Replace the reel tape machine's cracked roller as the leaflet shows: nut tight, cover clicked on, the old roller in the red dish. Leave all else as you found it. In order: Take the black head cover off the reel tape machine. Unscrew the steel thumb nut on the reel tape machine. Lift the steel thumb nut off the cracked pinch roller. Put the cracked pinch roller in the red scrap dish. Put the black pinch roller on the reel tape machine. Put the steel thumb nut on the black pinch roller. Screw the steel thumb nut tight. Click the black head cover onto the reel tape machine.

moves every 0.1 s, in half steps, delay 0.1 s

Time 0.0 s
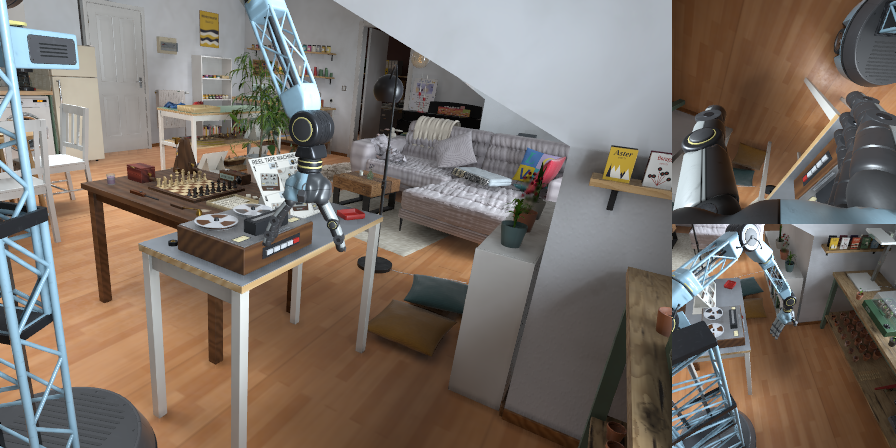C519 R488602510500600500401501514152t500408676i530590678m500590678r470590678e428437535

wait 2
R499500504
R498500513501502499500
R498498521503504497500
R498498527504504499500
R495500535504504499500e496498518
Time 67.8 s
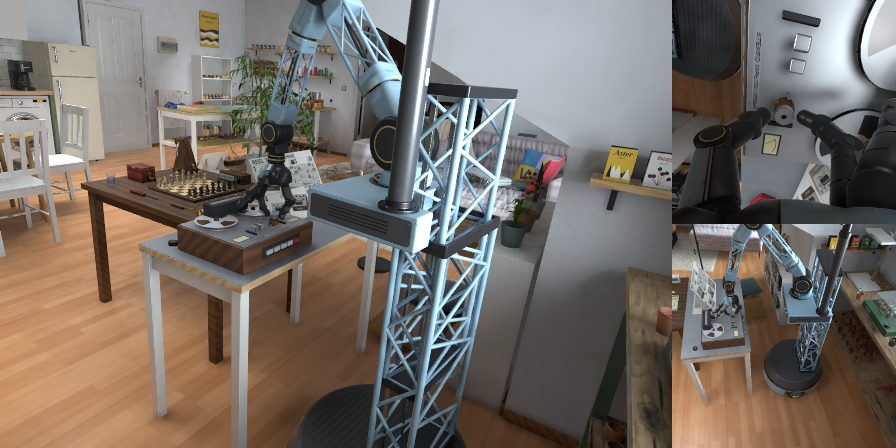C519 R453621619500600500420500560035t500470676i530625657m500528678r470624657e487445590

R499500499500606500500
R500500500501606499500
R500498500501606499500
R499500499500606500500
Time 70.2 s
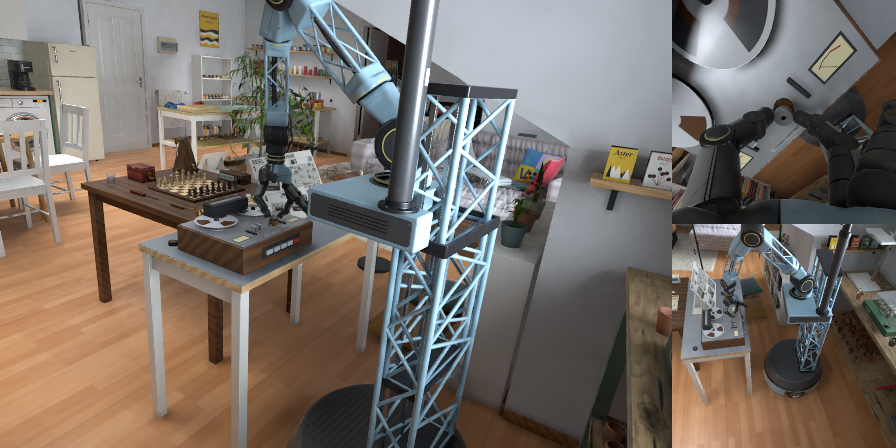C519 R453621619500600500596500526022t500476676i530621660m500521677r470622659e467449567

R501498499500392500500i500492506r500492506
R501498499499392501500t500514495i500492506m500482493r500492506
R503498500499394501500i500492506m500483494r500492506
R503498500500394500500i500492505r500492505
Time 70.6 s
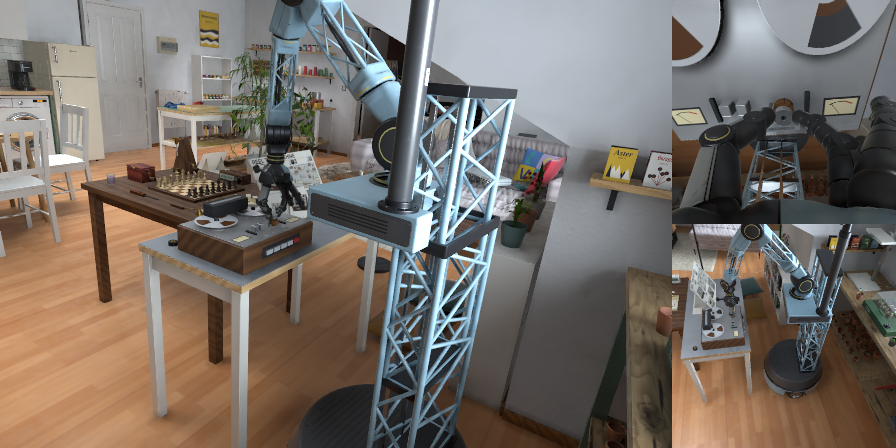C519 R453621619500600500546500589021t500476675i530612667m500521677r470612667e475447576

R503498500500392500500i500492505r500492505
R503498500497392500500i500492505r500493504
R503498500497394500500i500492505r500492504
R501498501500394500500
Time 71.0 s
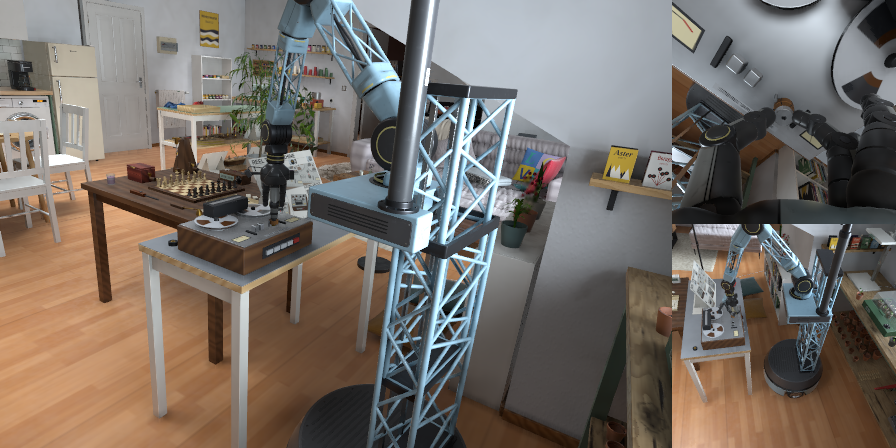C519 R453621619500600500465500594021t500477675i530603673m500521677r470604672e482445584

R503498503500392500500r500494503
R503498503499394501500r500494503
R503498503499394501500
R503498503500392500500
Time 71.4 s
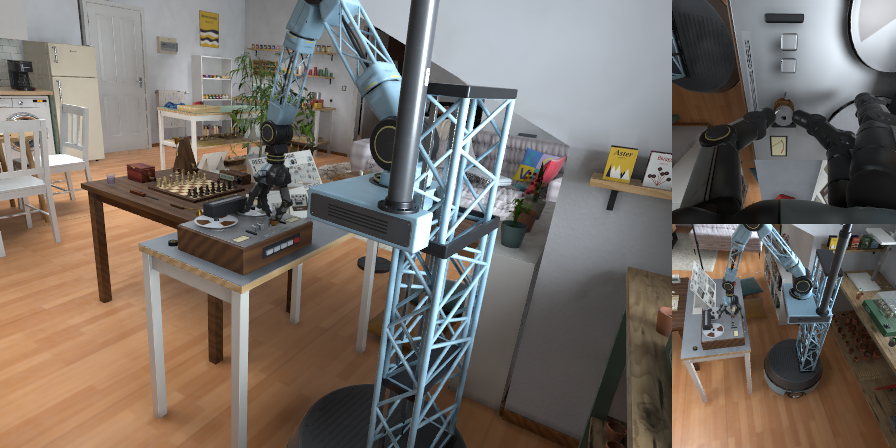C519 R453621619500600500408500538021t500477675i530600675m500521677r470596676e489445592

R501498501500392500500
R501498501500394500500
R503498503500394500500
R500498503500394500500
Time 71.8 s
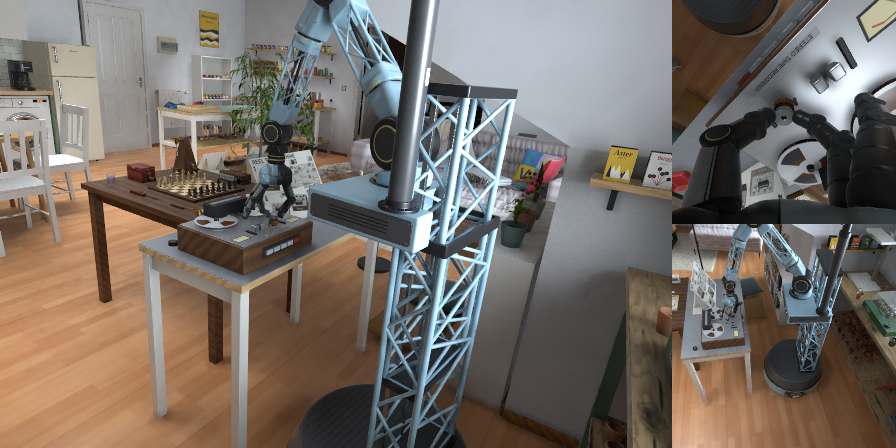C519 R453621619500600500409500458021t500477675i530599675m500521677r470595676e496446599

R500498503500394500500
R500498503500392500500
R499498501500394500500
R501498501500398500500
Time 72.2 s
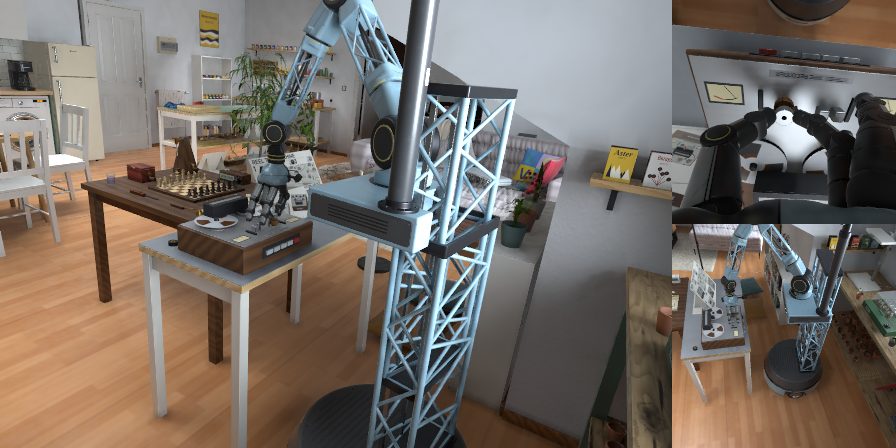C519 R453621619500600500460500408021t500477675i530599675m500521677r470595676e502448606

R500496500500400500500
R500498500500402500500t500512496m500481493
R500498500500428500500
R500496500499470501500
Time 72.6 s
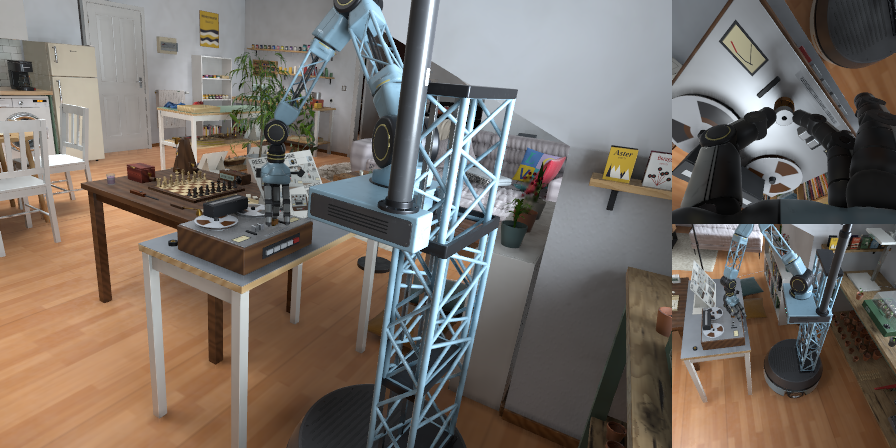C519 R453620619500600500537500407020t500478675i530599675m500521677r470595676e512452616

hold
hold
R500498500
R501488499500514500500
